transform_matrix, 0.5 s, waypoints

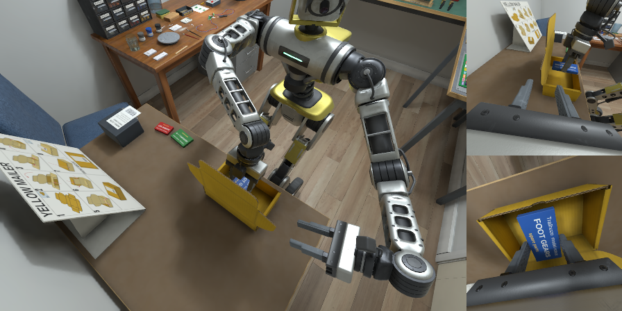R 491 126 90, 21 2 -98, -10 99 -1, 57. L 520 343 169, 26 -89 -38, -96 -22 -14, 45. Base. Camera 724 314 691, -41 -39 -83, -70 72 1
right matrix: -0.972 -0.104 0.211 0.491 -0.103 0.995 0.017 0.126 -0.212 -0.005 -0.977 0.090; gripper: 0.057
left matrix: -0.041 -0.965 0.261 0.520 -0.399 -0.224 -0.889 0.343 0.916 -0.140 -0.375 0.169; gripper: 0.045
base: 0.000 0.000 0.000

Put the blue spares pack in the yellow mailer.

right matrix: -0.972 -0.116 0.206 0.502 -0.113 0.993 0.028 0.133 -0.208 0.004 -0.978 0.022; gripper: 0.074
left matrix: -0.041 -0.965 0.261 0.520 -0.398 -0.223 -0.890 0.343 0.917 -0.141 -0.375 0.169
